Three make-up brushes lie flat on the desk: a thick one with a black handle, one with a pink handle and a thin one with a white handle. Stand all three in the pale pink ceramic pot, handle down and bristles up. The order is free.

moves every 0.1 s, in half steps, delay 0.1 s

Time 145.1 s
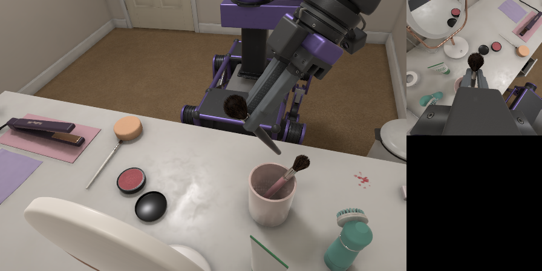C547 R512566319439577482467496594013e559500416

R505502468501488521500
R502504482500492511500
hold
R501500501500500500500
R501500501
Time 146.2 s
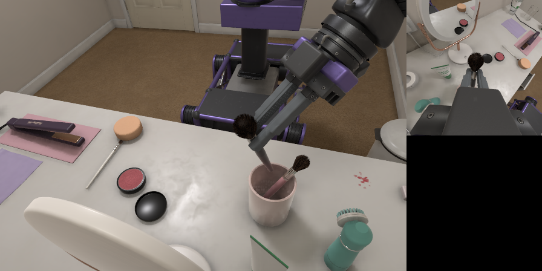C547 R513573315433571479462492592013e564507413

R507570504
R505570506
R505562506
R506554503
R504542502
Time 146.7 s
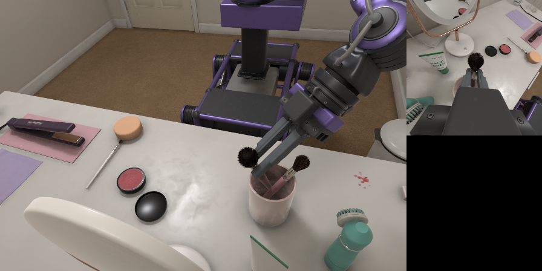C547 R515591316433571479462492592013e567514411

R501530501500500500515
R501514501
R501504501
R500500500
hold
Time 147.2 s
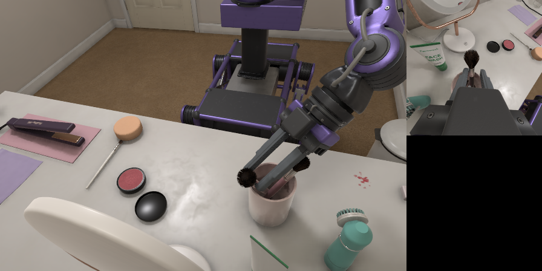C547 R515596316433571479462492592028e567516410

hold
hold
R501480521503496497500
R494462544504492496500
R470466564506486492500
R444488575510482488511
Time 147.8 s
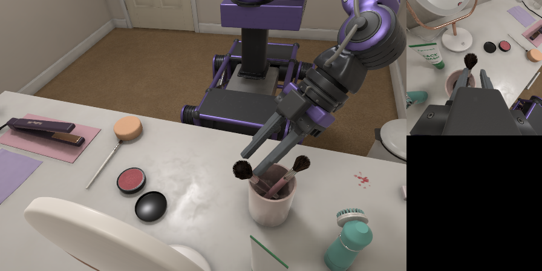C547 R512591324437574477456490589028e567503416

R428502575512480483500
R424510568512478483500
R417514564512478486500
R414516561512478486500
R413520557510478485500
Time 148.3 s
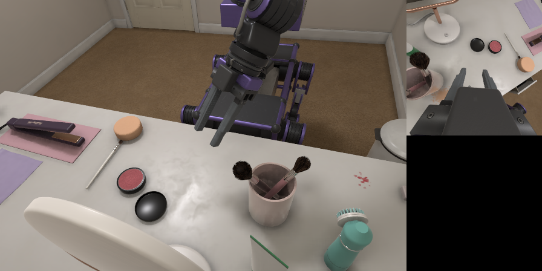C547 R491594343453584474437489577039e547486424

R410522554510478485500
R412522549512478486500
R409522547513478485500
R408524545512478483500
R405526542510478485500
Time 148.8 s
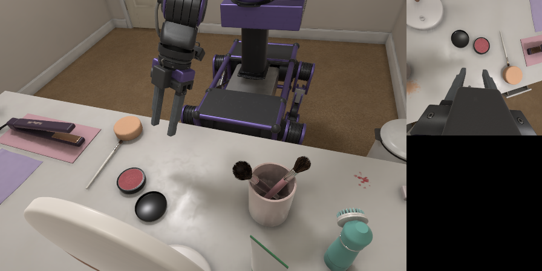C547 R468599356469592475422490562039e522483430

R405528539510478485500
R404530538510478485500
R403530534512478486500e391556536
R407532529510478488500e403566531
R420534523507480488500e424568519
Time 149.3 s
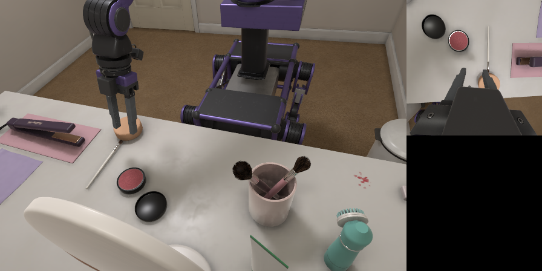C547 R440608367488597481409497542039e485496441

R440532515507484490500e446562507
R467520506504492496500e473536501
hold
R500500500
hold
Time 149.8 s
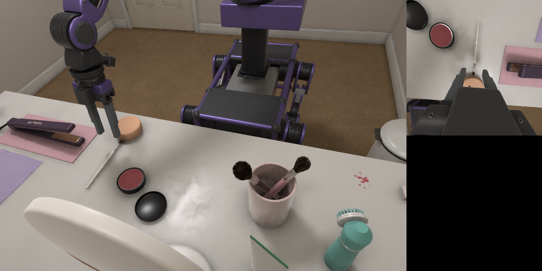C547 R432612368494598484407500536039e478505442

R500504500
R497520497
R496540496
R497550497
R499548496
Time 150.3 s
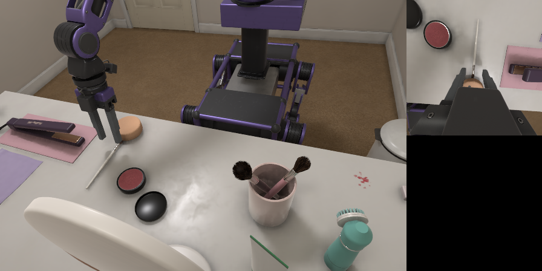C547 R431620368494599484407500536039e476510440

R499538496
R499528499
R500514500
R500506500
hold
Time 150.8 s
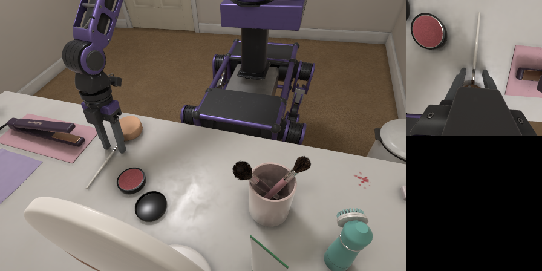C547 R431626367494598484407500536039e475514438

R499500501500500500460
hold
hold
hold
hold
hold
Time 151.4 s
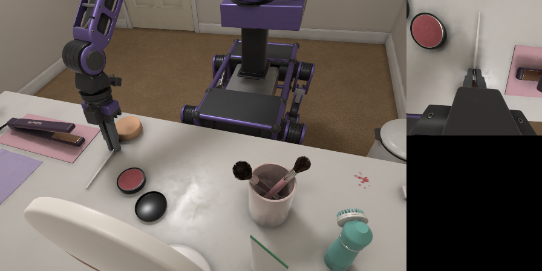C547 R431626368494598484407500536007e475514438

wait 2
R497476500503496503500
R493452501505490509500
R490436501511482515500
R490432498514476517500
R496428496513474520500
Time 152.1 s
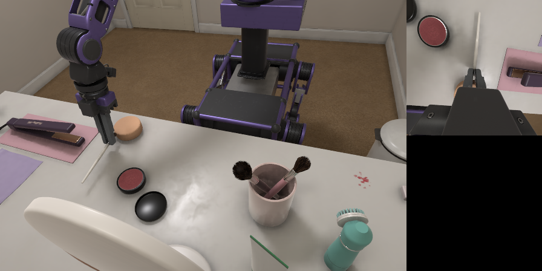C547 R429615367487598488404491526007e480507437

R503430492515472522500
R512436486515472522500
R519442482515474522500
R525446480515474522500
R530452477515474522500
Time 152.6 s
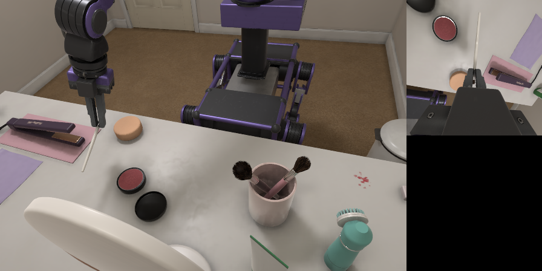C547 R432598364470595496405469498007e492496434

R535458476515474522500
R536462474515472522500
R541466473515472522500
R543468473515474522500
R546470473515474522500
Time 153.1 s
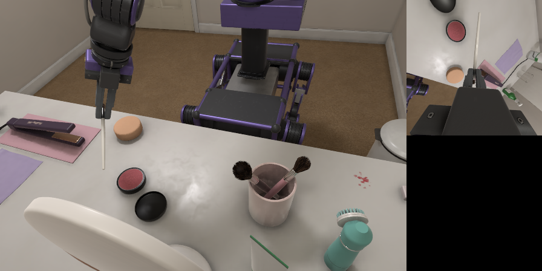C547 R442587357451587498417453469007e506490429

R546472473515474522500
R549476473513474520500e541490491
R550476472515474522500
R553476472515472522500
R556478472515472522500
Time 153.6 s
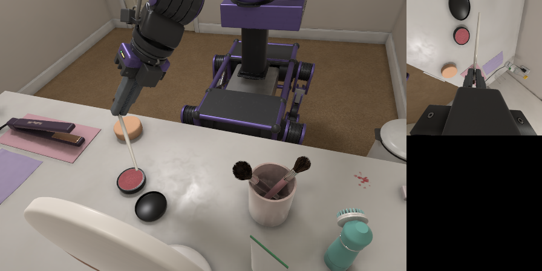C547 R455579350435576495439444443007e519487426

R556480475513474520500
R559482472513474520500
R560482474515474522500
R563482474513474523500
R567482475513472523500
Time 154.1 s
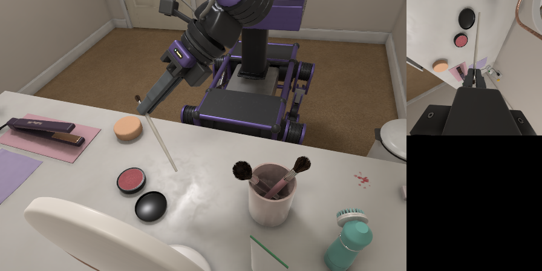C547 R471574342423563486468444423007e531486424

R567484475515472522500
R567486478513474520500
R570486478513474520500
R574486480515474522500
R576486478515474522500
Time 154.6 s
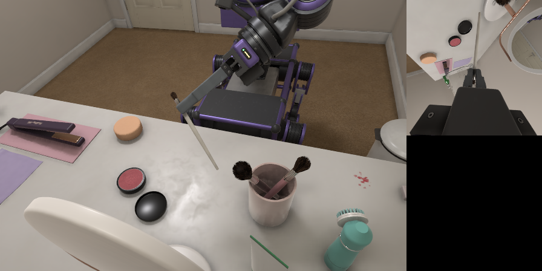C547 R491569336417549473500452412007e543486424

R576488481513472520500
R576490484513474520500e530500502
R567490487512478519500
R554494488511482515500
R530496494505488509500
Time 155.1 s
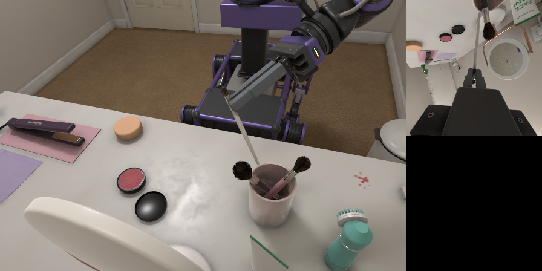C547 R510566331417538459529466410007e552486424

hold
R500500500
hold
R503502500
R508518500494502500500
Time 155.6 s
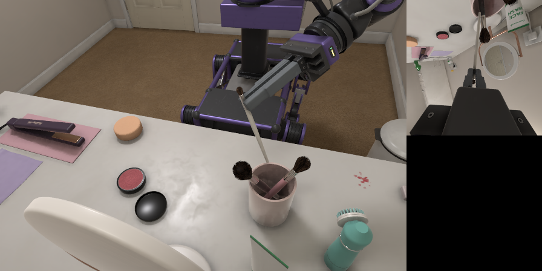C547 R513566331418536457533468411007e553486424

R517538501490502501500
R519556496
R517566489497500503500
R519572485
R519572485
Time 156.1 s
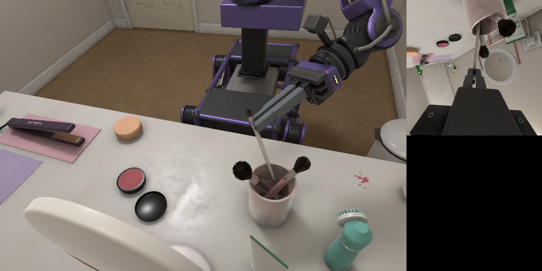C547 R518582329417533456532464412007e558497417

R515564486499500499500
R513556488
R510544490
R507532493500500500515
R504516496
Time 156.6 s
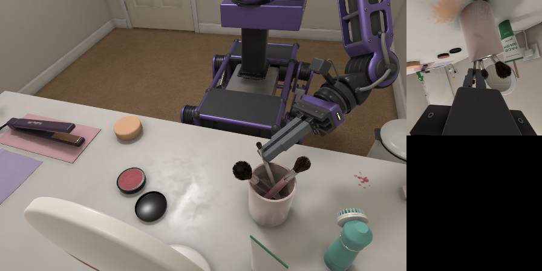C547 R521595326417533456532464413007e561509411

hold
hold
hold
hold
hold
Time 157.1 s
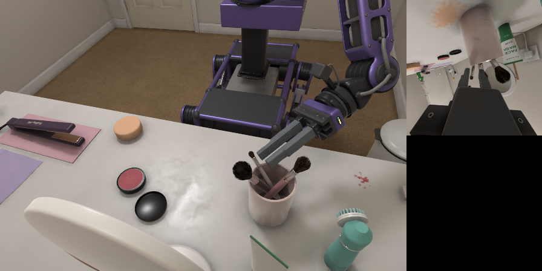C547 R521596326417533456532464413022e561510411

R517482509502500496500
R535464520506500492518
R543450523509500483500
R539444521514500476540
R533436518515500472540
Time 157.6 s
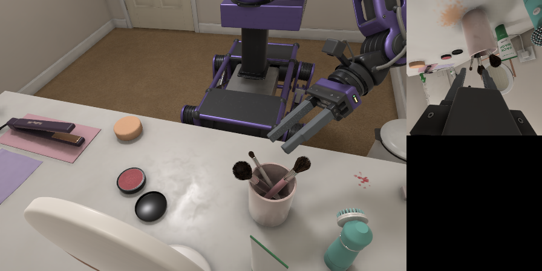C547 R529586330421545458528466410053e559497418

R531436515514500474527
R521442511512500478500
R515454508511500482500
R508474503506500489500
hold
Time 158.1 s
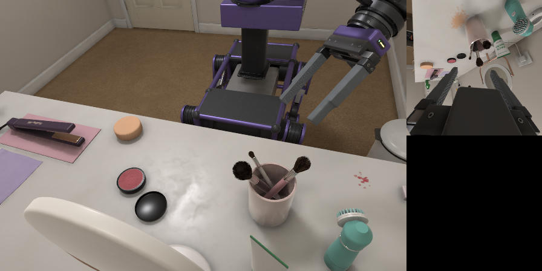C547 R535572333432563463523470407080e552485426

hold
hold
hold
hold
hold
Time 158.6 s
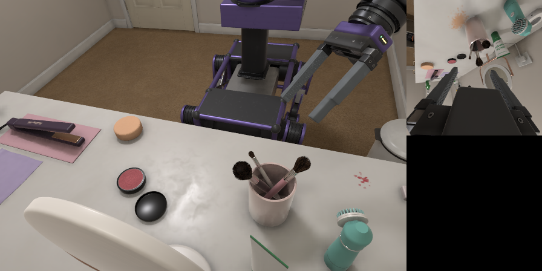C547 R535572333432563463522470407080e552485425

hold
hold
hold
hold
hold
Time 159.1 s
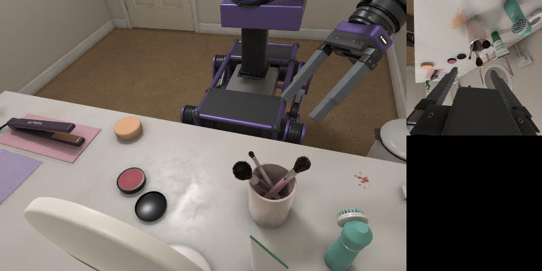C547 R535572333432563463522470407080e552485425

done
